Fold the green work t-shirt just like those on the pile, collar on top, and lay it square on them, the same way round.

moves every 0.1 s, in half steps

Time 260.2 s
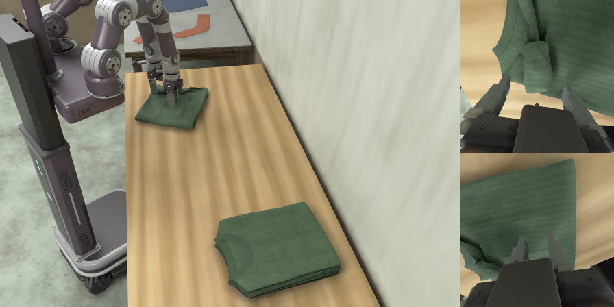C541 R445766636500600500478500402035e430644615 L424770676502599515486515402093e402647660

R441506483500500500494 L508500496489506502500
R439510489 L507500497492506501500
R437512493499500502494 L508500499492504501500
R435512499 L509500497490504500500
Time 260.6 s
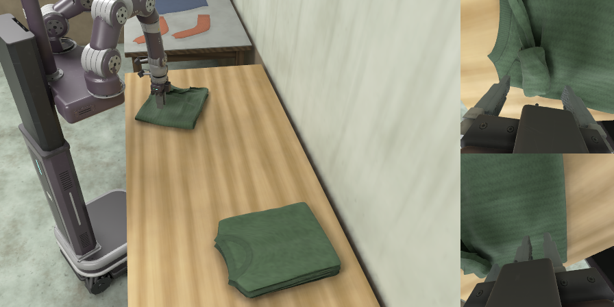C541 R432768634500600500478500402023e422644618 L426770676500600507482507402093e404647663

R436514501500500500497 L509500497490506500500
R445514506 L509498497493506500500
R458512505 L505498496493504500500
R476506503
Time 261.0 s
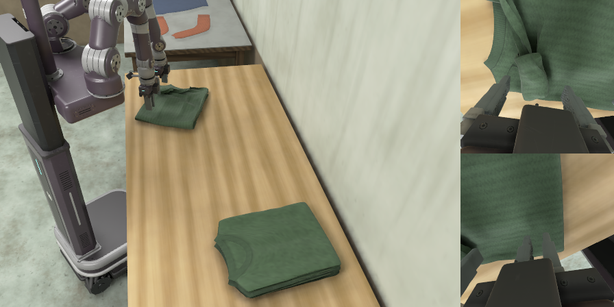C541 R420771635501600500478500402020e414646621 L428770675500600500478500402093e404648665

L501500498
hold
hold
R500514497 L498502499
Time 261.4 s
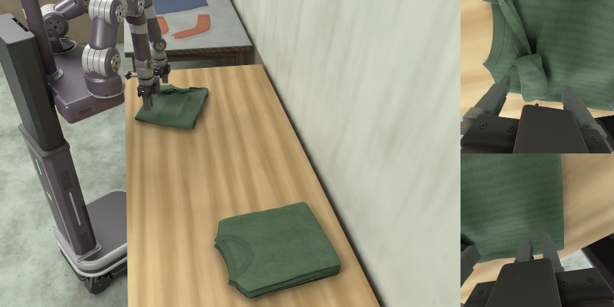C541 R419771635500600500478500402020e413646621 L428770675500600500478500402093e404649665

R498530499 L498508499
R500532500 L499516502
R500526500 L499520502
R498522499 L500520500
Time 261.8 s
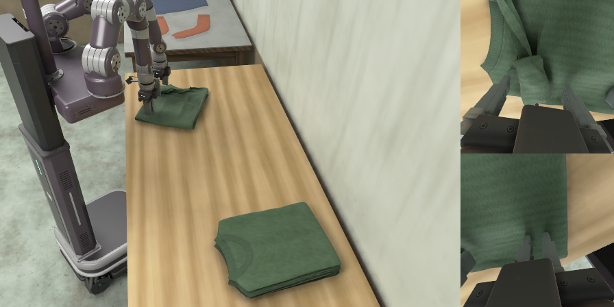C541 R419778635500600500478500402020e414652623 L428774675500600500478500402093e405652666

R497518498 L500522500
R498514499e501516496 L499520502e503512502
R500510497e501512496 L499520502
R500506497e502508497 L500516500e503514502
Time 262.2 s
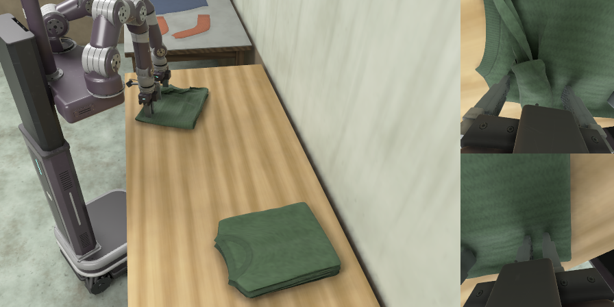C541 R419781635500600500478500402020e414656623 L428779676500600500478500402093e406656667

L499512502
L502506511
L504502522
L505498528
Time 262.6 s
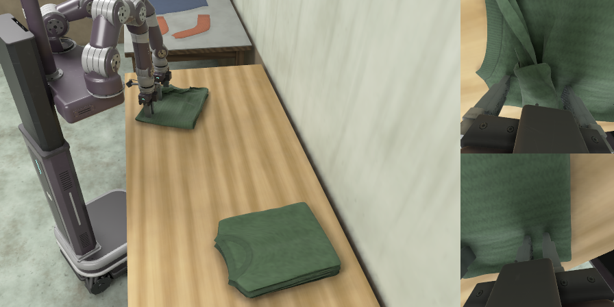C541 R419781635500600500478500402020e414656623 L429781678500600499478499402093e406659668

L506498526
L506500526
L505500528
L506498526
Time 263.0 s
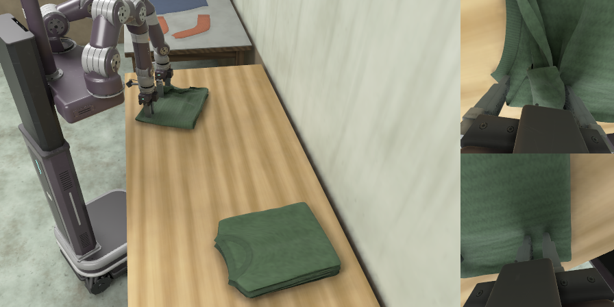C541 R419781635500600500478500402020e414656623 L430781685500600499478499402093e405660672

L506500526
L505500528
L506498526
L506498526
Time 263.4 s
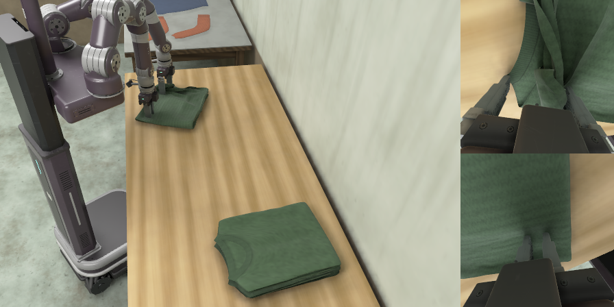C541 R419781635500600500478500402020e414656623 L431780691500600499478499402093e403662675

R500504497500500500497 L506500526
R500504497500500500509 L503500517
L501500506
hold
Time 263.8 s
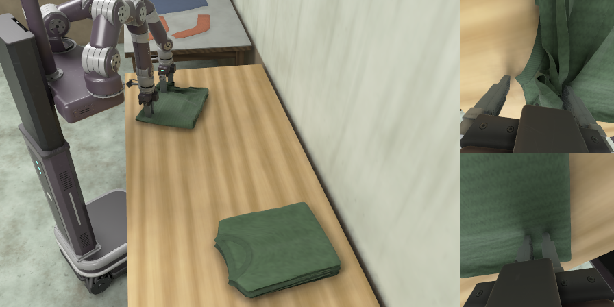C541 R419781635500600500478500402020e414656623 L432780694500600499478499402093e402663677

hold
hold
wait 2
L502500511
L504500522
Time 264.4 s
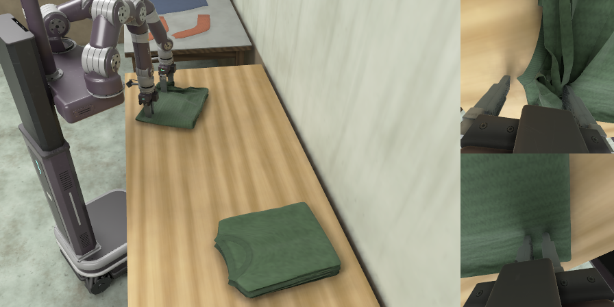C541 R419781635500600500478500402020e414656623 L432780696500600499478499402093e402664677

L506500526
L504500525
L504498525
L504500525
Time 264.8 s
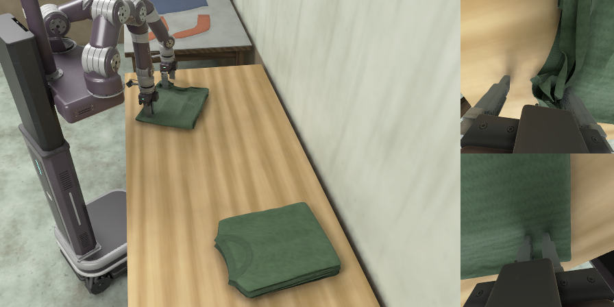C541 R419781635500600500478500402019e414656623 L434780702500600499478499402093e401666680

L504500525
L506498526
L506500526
L506500523
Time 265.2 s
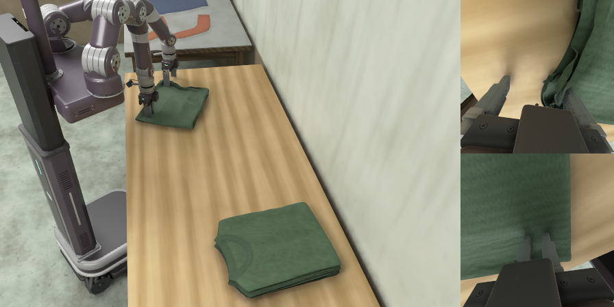C541 R419781635500600500478500402019e414656623 L435781708500600499478499402093e400669682

L504498512
hold
L500498500
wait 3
L501500498
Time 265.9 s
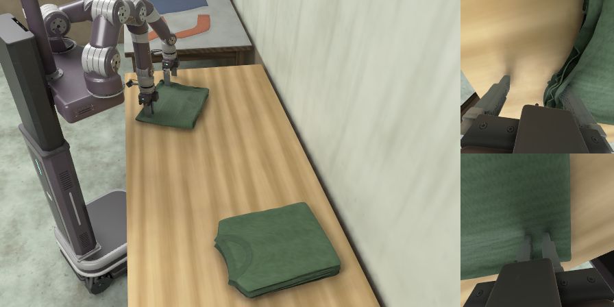C541 R419781635500600500478500402019e414656623 L435780709500600500478500402093e399670683

L503500500
hold
hold
hold
L501500508
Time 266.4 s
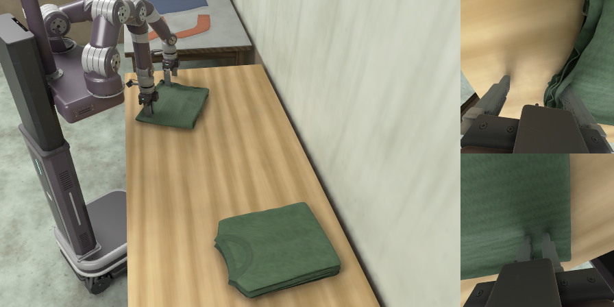C541 R419781635500600500478500402019e414656623 L436781709500600500478500402093e399671683

L503502519
L504502522
L506502523
L506504523
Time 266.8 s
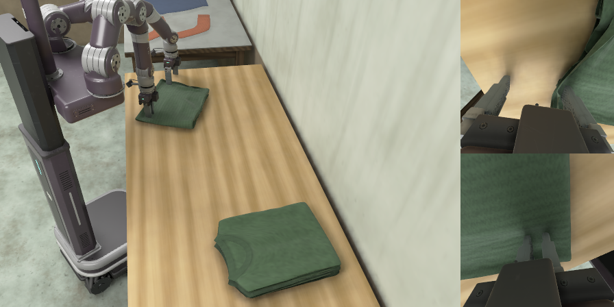C541 R419781635500600500478500402019e414656623 L437781714500600499478499402093e398675685

L506504523
L506504523
L503504524
L504502522
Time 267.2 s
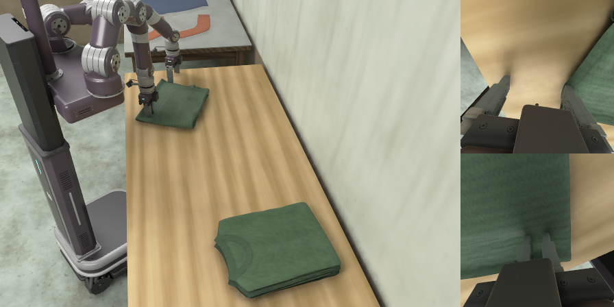C541 R419781635500600500478500402019e414656623 L438782719500600499478499402093e396680686

L503498517
L502484511
L503466507
L500444490
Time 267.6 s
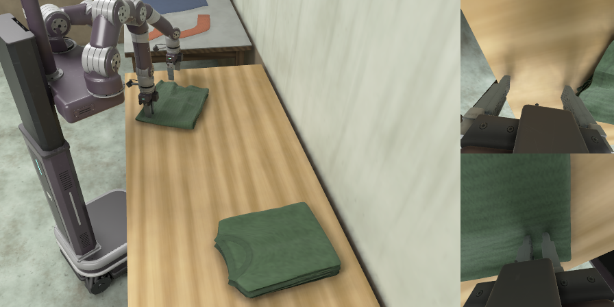C541 R419781635500600500478500402019e414656623 L439778722500600500478500402093e396679687

L493428471
L489424456
L488430448
L487450452
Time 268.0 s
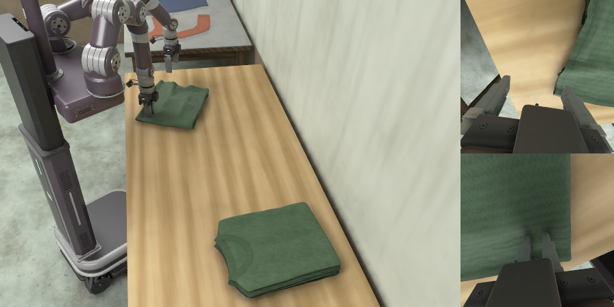C541 R419781635500600500478500402019e414656623 L437763714501600500478501402093e397658684

L490468462
L496484478
hold
hold
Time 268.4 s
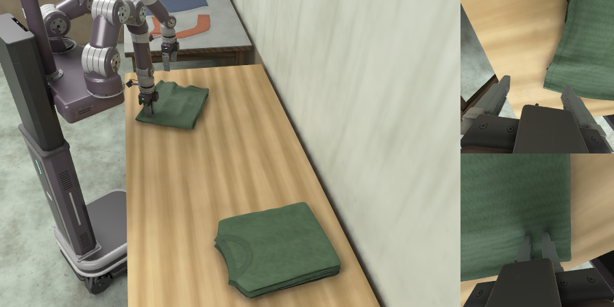C541 R419781635500600500478500402019e414656623 L436759709500600500478500402093e397652681

hold
R500490497 L496498492
R500474497500500500504 L490498486500500500497
R498460499 L489498478
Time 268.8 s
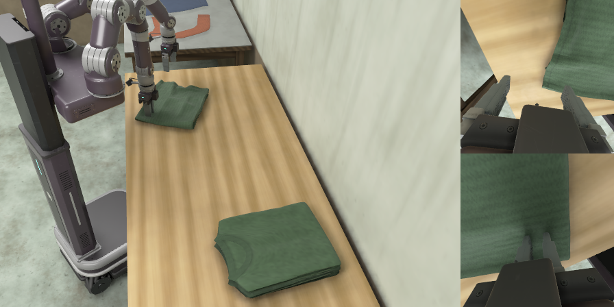C541 R419779635500600500478500402023e414653622 L435759708500600500478500402090e397651681

R498450499500500500505 L486498471500500500496
R502458497503500500500 L480496462
R509470494503500500505 L479496456500500500496
R524480483506500499500 L479498449
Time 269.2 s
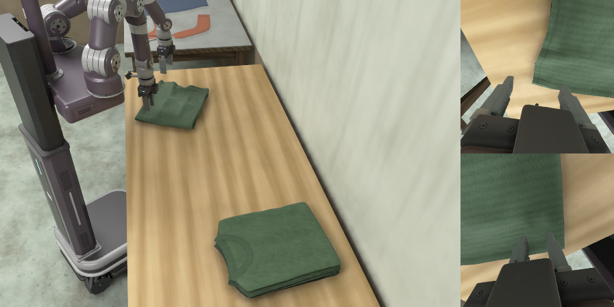C541 R420770635500600501478501402033e414645619 L431759700500600500478500402082e397646677

R544484472508500499506 L480498445500500500496
R561486462509500497500 L478498441
R571488454509500497506 L477498438500500500496
R576490450508500499500 L477498438
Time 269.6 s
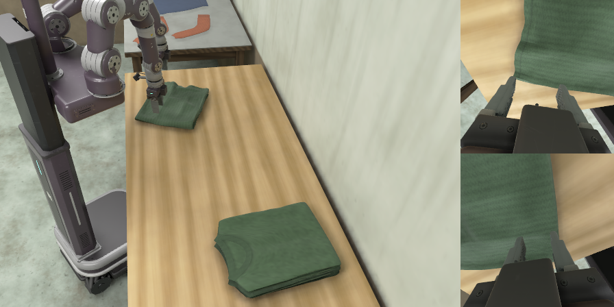C541 R433767627502600508478509403045e420643604 L427759688500600500478500402074e398641671

R576492453508500499505e535504436 L479498436499500502497
R572496463508500496500e534506455 L479498436e507494480
R564498471505500496503e532508468 L479500436500500500497e511486464
R556502478504500498500e536506484 L479500432503500500500e514488456
